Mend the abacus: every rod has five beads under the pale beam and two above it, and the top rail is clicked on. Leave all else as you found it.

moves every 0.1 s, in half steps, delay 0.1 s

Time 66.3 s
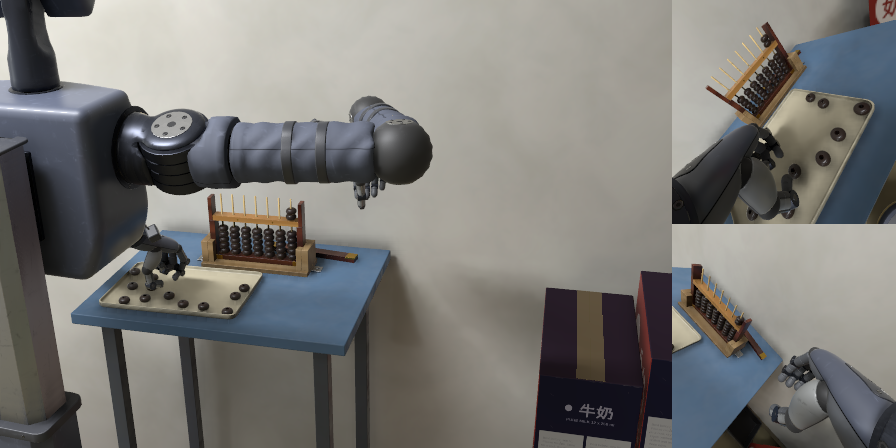C523 R509660658500600500499500600033t515523625i521571625m504571626r488572622l472573609e523603555 L408708659501600500438500422015t518474606i518432608m507457574r490459566l479461560e320643672

hold
L501526503
L499550502
L498548499
L500530500502500501500
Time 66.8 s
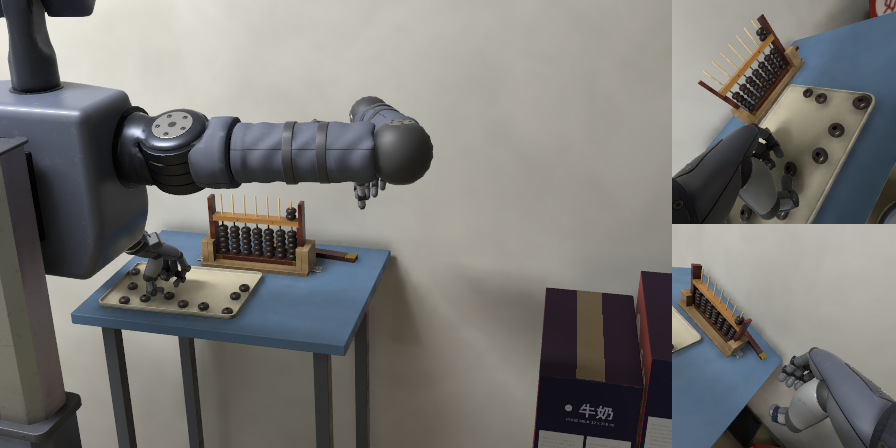C523 R510660658500600500499500600033t515523625i521571625m504571626r488572622l472573609e523603555 L408713659500600500438500422015t518474606i518432608m507457574r490459566l479461560e320646671

L500514500
hold
Lt500495501i500504501
hold
hold
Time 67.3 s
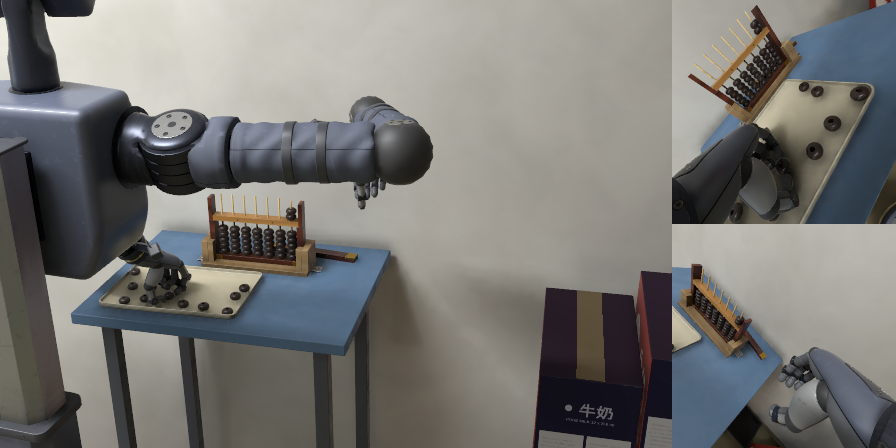C523 R510660658500600500499500600033t515523625i521571625m504571626r488572622l472573609e523603555 L408717659500600501438501422014t517474606i518433607m507457574r490459566l479461560e320648670

L500506500t500499500i500500501
Lt500499499i500502499l500500499
Lt501496498i501505498m500500497r500500497l500500498
Lt500493497i501507497l501500497
Lm500500497
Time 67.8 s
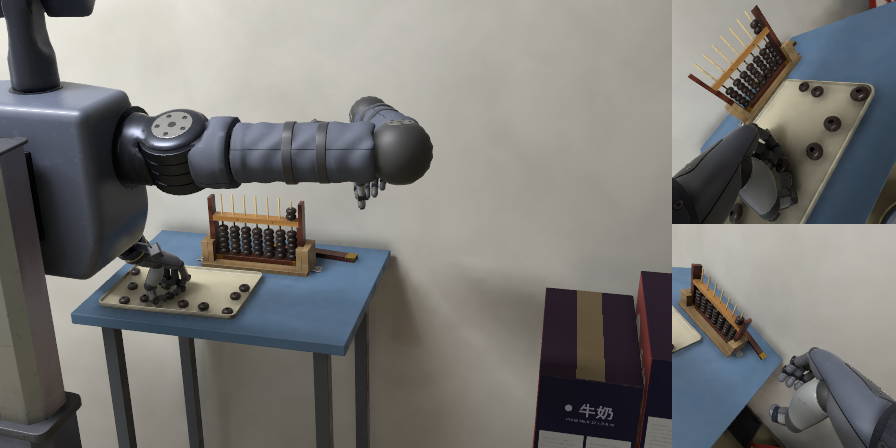C523 R510660658500600500499500600033t515523625i521571625m504571626r488572622l472573609e523603555 L408717660500600501438501422010t517471606i518436607m507457572r490459564l479461558e320648670

L500486500t500493498i501507498m500500497r500500497l501499497e504486508
L504456501m500500497e505472516
L525432514500498500500t501493498i501507498m500500497r500500497l500500498
L549428530499494502500m500500497r500500497l500500498
L569432542499492502500
